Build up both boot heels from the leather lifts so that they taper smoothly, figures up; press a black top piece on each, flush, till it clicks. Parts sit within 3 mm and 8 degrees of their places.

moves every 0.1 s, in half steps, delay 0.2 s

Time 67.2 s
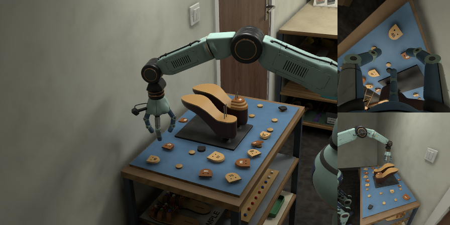C528 R476723619502600500498500600062t500461647i534520647m466519647e554633596

R486554494
R498524502500500502500
hold
hold
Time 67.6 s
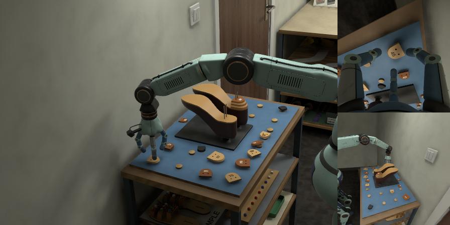C528 R471735617501600500487500599062t500461647i534520647m466519647e550644595

hold
R500512504
R500524506
R500530504
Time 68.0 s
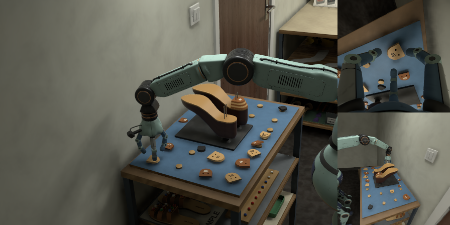C528 R471736617501600500488500599062t500461647i534520647m466519647e550645595

R500530502
R500526500
R500516500t500506500i495497500m506497500
R500508500t500512500i490494500m511494500
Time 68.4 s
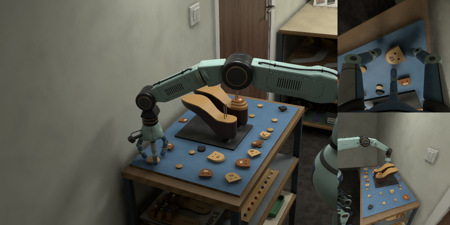C528 R471742618501600500488500599062t500461647i534520647m466519647e549649595

Rt500509500i492495500m507496500
Rt500504499i494497498m506497498
Rt500503500i496498500m503498500
Rt500504499i495497499m505497499
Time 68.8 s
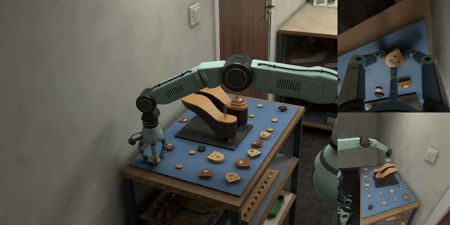C528 R471744618501600500488500599044t500470647i526515647m474515647e549650595

Rt500509498i491494497m510494497
Rt500512496i486492494m515492494
Rm514492494
hold
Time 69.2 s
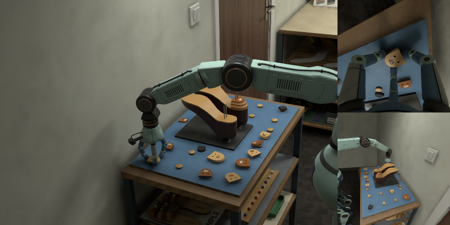C528 R471744618501600500488500599040t500472647i525514646m476514647e549650596

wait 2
R500498500
R500486500
R502468500
R512432506
R526400515498502500500
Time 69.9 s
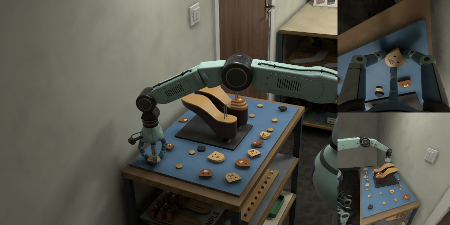C528 R471743618501600500488500599040t500472646i524514646m476514646e549649595

R549390529
R569398538500502498500
R581402544500504498500
R585404546500504498500
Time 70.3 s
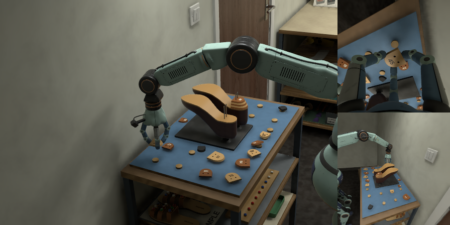C528 R477724621500600499489501599040t500472646i524514646m476514646e555632597

R589412549500504496500
R594420553498504496500
R602448555498504496500
R610472561500504496500
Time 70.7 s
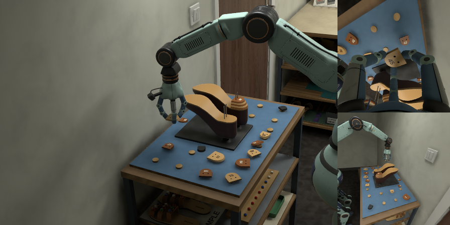C528 R497702632501600499492501600040t500472646i524514646m476514646e573605600

R612490563500506496500
R616498565500506498500
R614500563500504498500
R616500565500504496500
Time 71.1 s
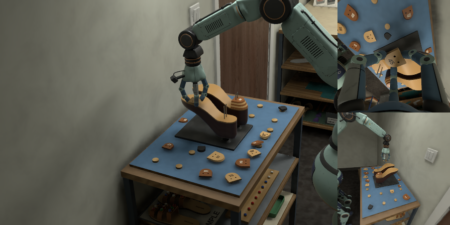C528 R518696644502600498495502600040t500472646i524514646m476514646e583597603

R612500563500506496500
R612502561
R598502553500504498500
R579504544500504498500
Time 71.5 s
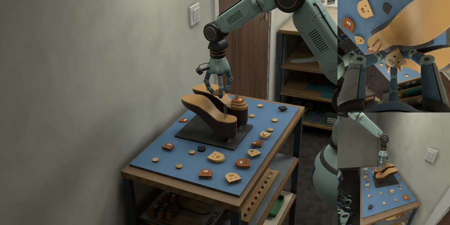C528 R545696659503600498499502600040t500472646i524514646m476514646e598590608

R545516525
R516524510
R502520502
R500510500
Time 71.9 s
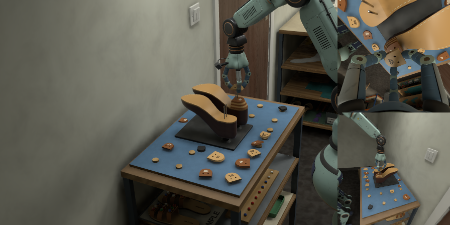C528 R559698667503600497501503600040t500472646i524514646m476514646e602589610

hold
hold
hold
R498502500
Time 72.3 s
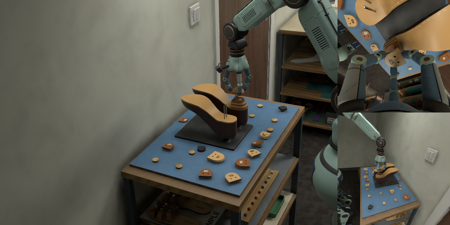C528 R560700667504600497501502600040t500472646i524514646m476514646e601590611

R500506500496498500500i488492495m512492494
R500508502
R500510502498500500500
R500508500
R500506500
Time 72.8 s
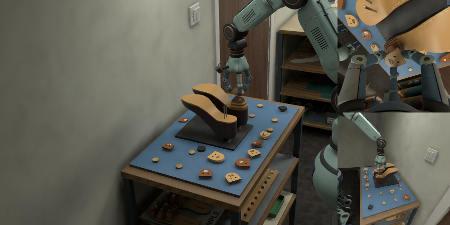C528 R560701667504600496500504600040t500472646i525514646m476514646e601591612

R500504500
R500504500
R500504500
hold
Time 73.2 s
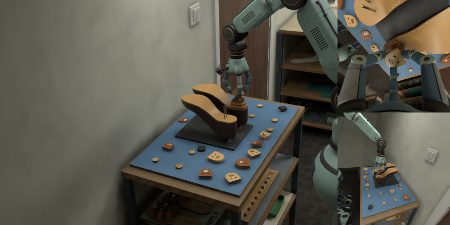C528 R560703667504600495500505600040t500472646i525514646m476513646e600591612

R500504500
R500508500
R500510500
R500510500
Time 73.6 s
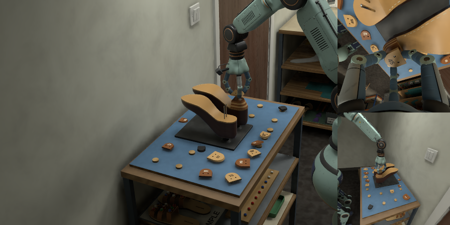C528 R560704667504600496500504600040t500472646i525514646m476513646e600591613

R500510500
R500512500
R500512500
R500510500
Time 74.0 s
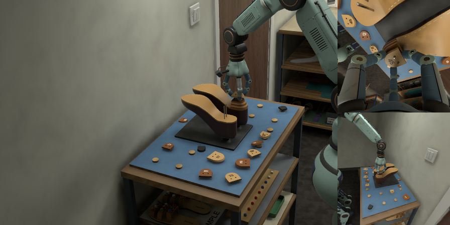C528 R560706667504600496500504600040t500472646i525514646m476513646e600592614

R500510500
R500510500
R500508500
hold
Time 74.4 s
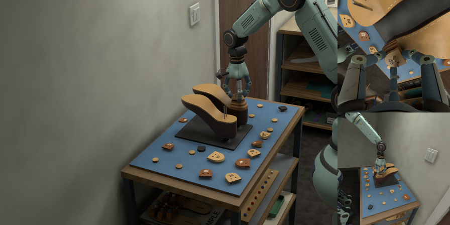C528 R560709667504600495500505600040t500472646i525514646m476513646e599593615

hold
hold
Rt500506498i494496498m506496498
Rt500499500i499500500m501500500
Rt500498500i502501500m498501500
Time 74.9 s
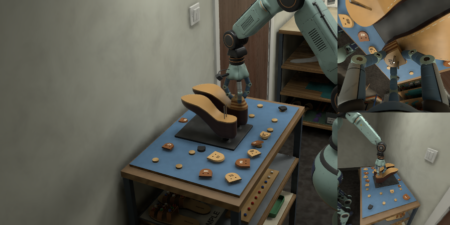C528 R560709667504600495500505600039t500472646i525514646m476513646e599593615

Rt500496500i503502500m497502500
hold
hold
Rt500499500m499501500
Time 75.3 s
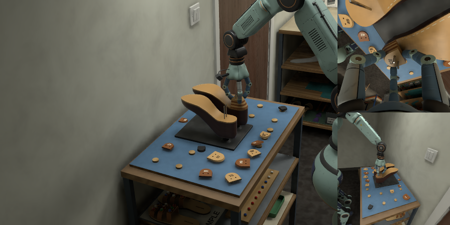C528 R560709667504600496500504600044t500469647i527515646m474515646e599593615

Rm499501500
R500492500
R500478500
R486452494500502500500t500497500i503502500m497502500
R464424487500506500500
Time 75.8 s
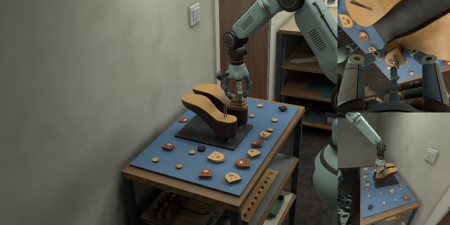C528 R560709667504600496500504600049t500467647i528516646m472516646e599593614

R433424474500512500500
R403452463500520500500
R383480457502526500500
R375494456502526502500
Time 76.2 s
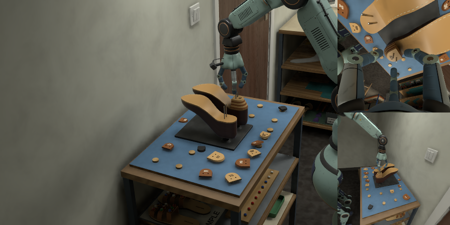C528 R552695664503600496505504600055t500464647i531518647m469518646e599590609

R375498454502526502500
R377500453502526502500
R377508455502526504500
R379522455502526504500
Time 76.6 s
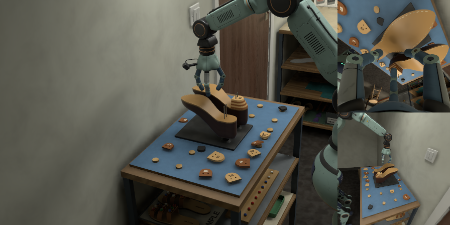C528 R523692653503600497526502596055t500464647i531518647m469518646e584598607

R385544457502526502500
R399570463502522502500
R415594470500518504500
R433610478500512504500
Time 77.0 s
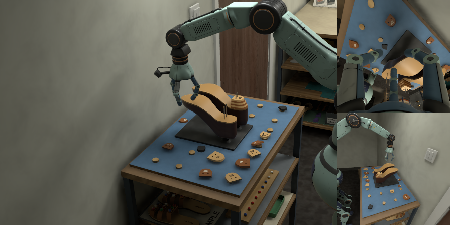C528 R497699644502600499544500590055t500464647i531518647m469518646e568614605

R458618487500508502500
R480624495
R494606500
R500568502
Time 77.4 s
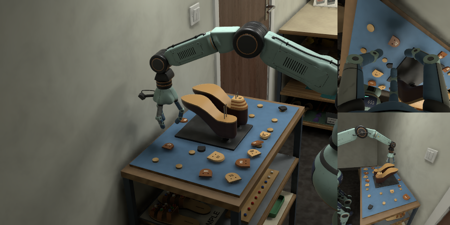C528 R485719639501600499552500586055t500464647i531518647m469518646e560628606

R502534502
hold
hold
hold
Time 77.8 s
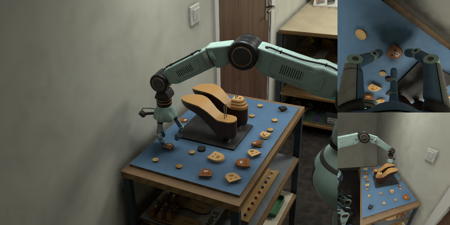C528 R485735639501600499552501585055t500464647i531518647m469518646e556637607

R502512502500502502500
R502524506500506502500
R502532506500506500500
R500530504
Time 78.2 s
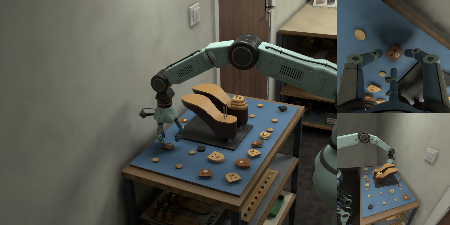C528 R485736639500600499552501585055t500464647i531518647m469518646e557637607

R500526502
R500516502t500506500i495497500m505497500
R500508500t500502500i498499500m501499500
Rt500505498i493496498m506496498
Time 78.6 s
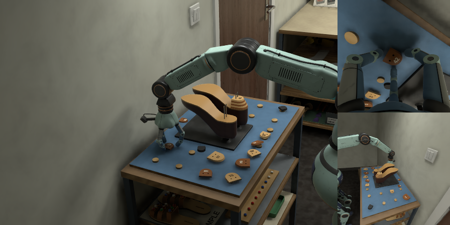C528 R485743640500600499555501584055t500465647i531518647m469518646e556641608

Rt500505500i496498500m504498500
hold
Rt500503501i498499501m502499501
Rt500503500i497498500m503498500
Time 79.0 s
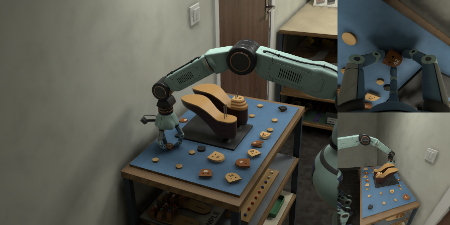C528 R485744640500600499555501584042t500471646i525514646m475515646e556642608

Rt500501500i499499500m501499500
Rt500505498i494497498m505497498
Rt500509497i490494496m510494496
Rt500510496i488493495m512493495
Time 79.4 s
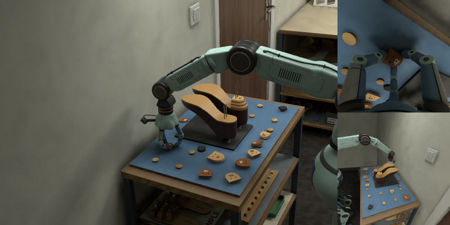C528 R485744640500600499555501584039t500473647i524514647m475514646e556642608

hold
R500498500
R500486500
R500468500
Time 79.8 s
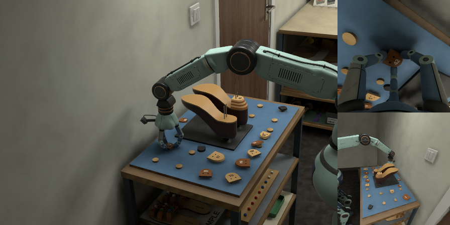C528 R485744640500600499555501584036t500475646i523513646m477514646e556642608

R502430500
R504394502500502500500
R514376506500508500500
R530374511500516498500
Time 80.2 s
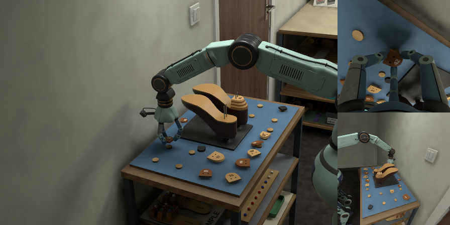C528 R485733640500600499555501584036t500475646i523513646m477514646e557636607

R555384518500530498500t500509497i488493495m512492495
R577394528498544498500
R593412533498554498500
R605424539498562496500
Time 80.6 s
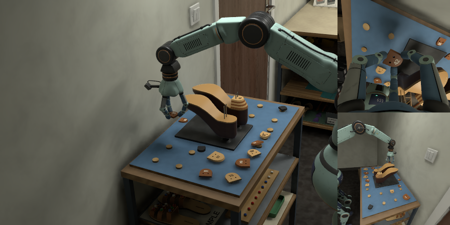C528 R494707644499600500568501573036t500475646i522513646m477514646e566618606

R615452541500570496500
R621482543500574496500
R623496545500574496500
R625500546500576494500
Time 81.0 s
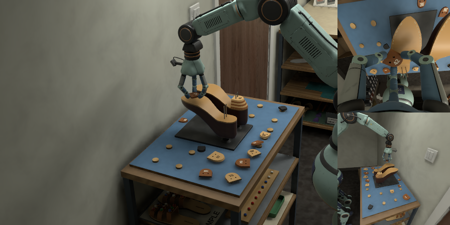C528 R517693652500600499594500533036t500475646i522513646m477514646e581600606

R621502545500574494500
R619502545500572496500
R605510539500562496500
R583520532500546496500
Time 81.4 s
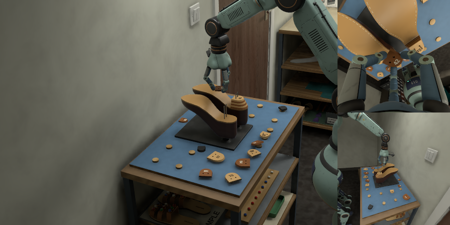C528 R544693662502600498597497477036t500475646i522513646m477514646e595591608

R551532519500528498500
R518534507502510498500
R502524502502502498500
R498510500
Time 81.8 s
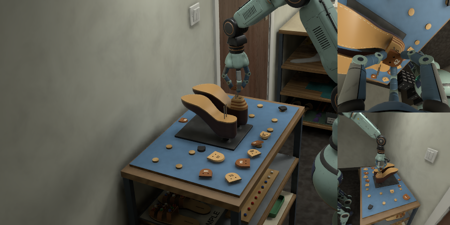C528 R559698667502600497586496449036t500475646i522513646m477514646e602589610

hold
hold
R500500500
hold
hold
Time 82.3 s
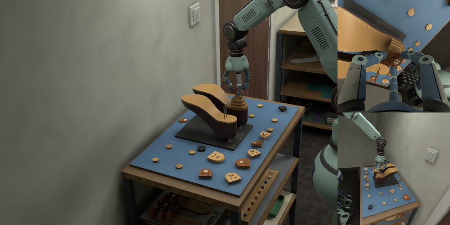C528 R559700668503600498586496449036t500475646i522513646m477514646e601590611

R500504500500498498500
R500506500
R498508500
R500508500
R500508500
hold
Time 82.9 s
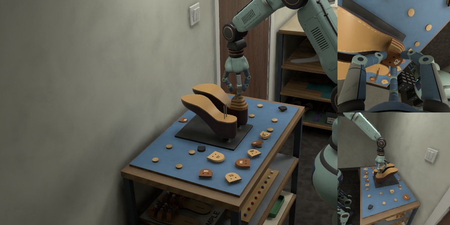C528 R559702668504600498586495450036t500475646i522513646m477514646e601591612

R500504498
hold
R500504500
R500504500
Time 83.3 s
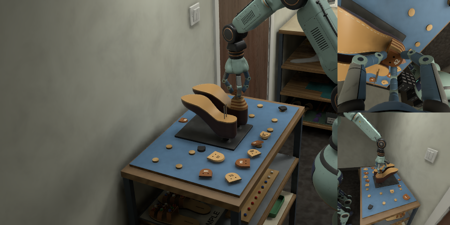C528 R559703668504600498587495450036t500475646i522513646m477514646e600591612

R500506500
R500508500
R500510500
R500510500
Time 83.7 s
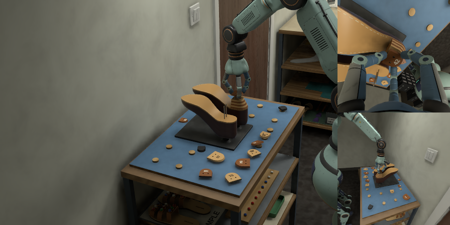C528 R559704667504600498587495450036t500475646i522513646m477514646e600591612

R500508500
R500508500
R500510500
R500510500
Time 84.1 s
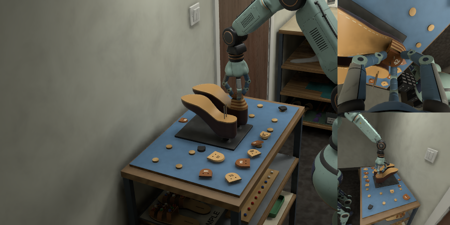C528 R559706668504600498587495450036t500475646i522513646m477514646e599592613

hold
hold
hold
Rt500505499i494496498m506496498
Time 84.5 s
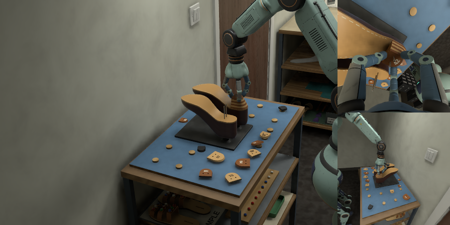C528 R559708667504600498587495450036t500475646i522513646m477514646e599593614

Rt500501500i499500500m501500500
Rt500498500i502501500m498501500
Rt500497500i503502500m497502500
hold
Rt500497500i502501500
